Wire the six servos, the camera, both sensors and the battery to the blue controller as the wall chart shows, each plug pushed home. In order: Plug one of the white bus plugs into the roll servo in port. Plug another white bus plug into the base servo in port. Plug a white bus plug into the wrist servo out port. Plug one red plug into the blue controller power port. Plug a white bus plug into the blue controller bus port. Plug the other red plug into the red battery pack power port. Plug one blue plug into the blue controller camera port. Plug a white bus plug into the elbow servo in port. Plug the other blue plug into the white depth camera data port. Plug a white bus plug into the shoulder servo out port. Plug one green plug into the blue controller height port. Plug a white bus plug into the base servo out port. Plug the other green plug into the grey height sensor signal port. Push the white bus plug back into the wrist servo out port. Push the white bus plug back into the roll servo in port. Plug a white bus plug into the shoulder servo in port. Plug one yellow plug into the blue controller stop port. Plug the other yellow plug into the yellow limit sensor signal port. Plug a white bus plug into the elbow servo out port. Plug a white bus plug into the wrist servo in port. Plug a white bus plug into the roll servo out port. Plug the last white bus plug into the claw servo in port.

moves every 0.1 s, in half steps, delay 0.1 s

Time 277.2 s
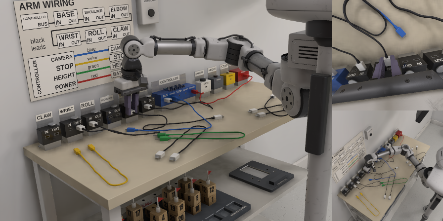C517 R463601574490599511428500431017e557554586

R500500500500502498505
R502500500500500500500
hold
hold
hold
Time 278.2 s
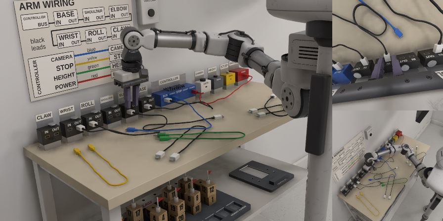C517 R464593572490599511430500429022e557551585

R501490452503450503500e505504503
R496510450501440504500e506520507
R496522450501438504500e504526507
R496526458501450504500e501524506
R497528472500470502500
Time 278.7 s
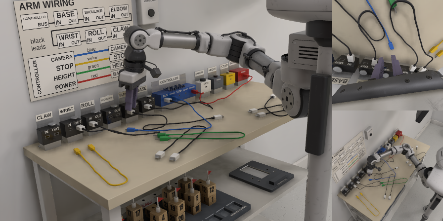C517 R464593559482598506472501404022e558552586

R498524484499486502500
hold
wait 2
R500500500
hold
hold
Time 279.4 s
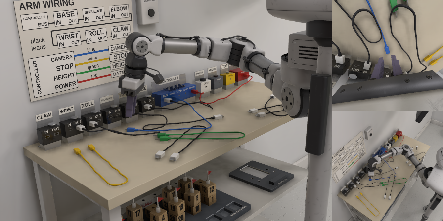C517 R464597556480598504481500402022e559556587

R500520500500500502503
R500540500501498504500
R500550500501498504500
R500550500501500504500e510522506
R500542500501500504500
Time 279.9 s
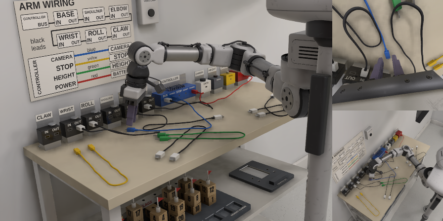C517 R464605556478597504482500402025e560560588

R501528498
R501514498
R500504500
hold
R500502500
R500502500500500500475
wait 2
